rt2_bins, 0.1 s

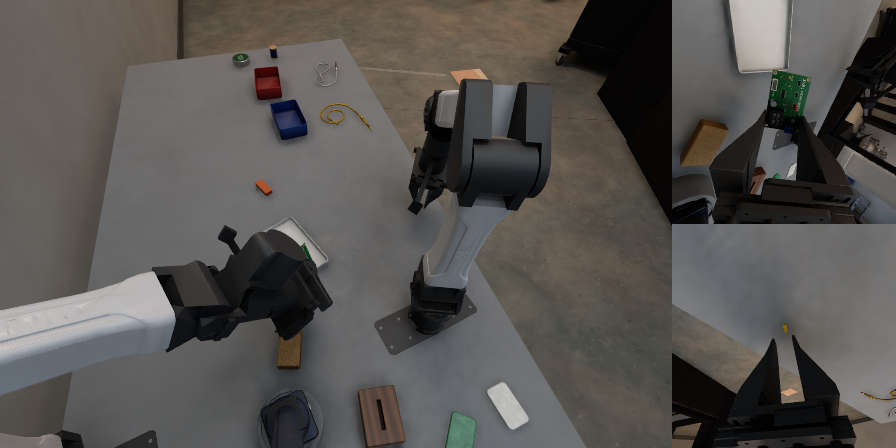R 288 -432 33, 14 -9 -99, 66 75 2, 22. L 196 -105 110, 18 -61 -78, 2 -79 62, 44. Camera -93 -32 637, 54 -26 -80, -43 -90 0

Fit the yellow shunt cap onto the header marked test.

0 129 128 126 128 127 127 181 125 124 130 121 128 125 123
